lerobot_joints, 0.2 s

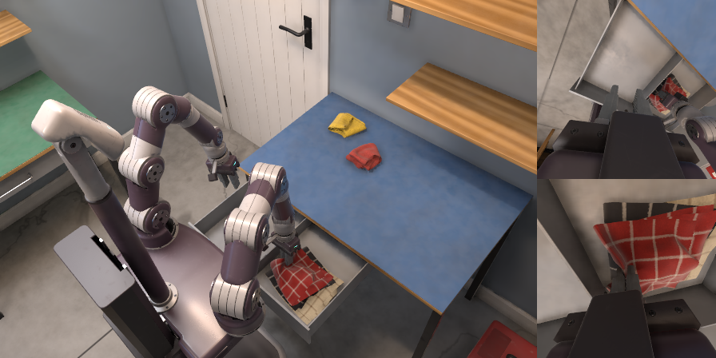R joints -27 50 29 91 -9 20 36, 360 -50 680, -12 -12 -98, 0 -99 12, 6. L joints 9 16 10 129 19 23 -1, 366 206 894, 8 -12 -99, 42 -90 14, 30. Torso joints 640. Base. Camera -162 -658 2066, 41 51 -76, 71 -70 -9
{"right_j1.pos": -27.0, "right_j2.pos": 50.1, "right_j3.pos": 29.1, "right_j4.pos": 90.8, "right_j5.pos": -9.4, "right_j6.pos": 19.6, "right_j7.pos": 36.3, "right_grip.pos": 7, "left_j1.pos": 8.7, "left_j2.pos": 15.6, "left_j3.pos": 9.9, "left_j4.pos": 129.0, "left_j5.pos": 19.5, "left_j6.pos": 23.2, "left_j7.pos": -1.5, "left_grip.pos": 32, "t1.pos": 640.4, "forward.pos": 0.0, "left.pos": 0.0, "turn_left.pos": 0.0}

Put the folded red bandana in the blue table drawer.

{"right_j1.pos": -26.9, "right_j2.pos": 50.6, "right_j3.pos": 29.3, "right_j4.pos": 90.4, "right_j5.pos": -9.7, "right_j6.pos": 19.2, "right_j7.pos": 36.5, "right_grip.pos": 4, "left_j1.pos": 8.7, "left_j2.pos": 15.6, "left_j3.pos": 9.9, "left_j4.pos": 129.0, "left_j5.pos": 19.5, "left_j6.pos": 23.2, "left_j7.pos": -1.5, "left_grip.pos": 32, "t1.pos": 640.4, "forward.pos": 0.1, "left.pos": -0.1, "turn_left.pos": 0.0}
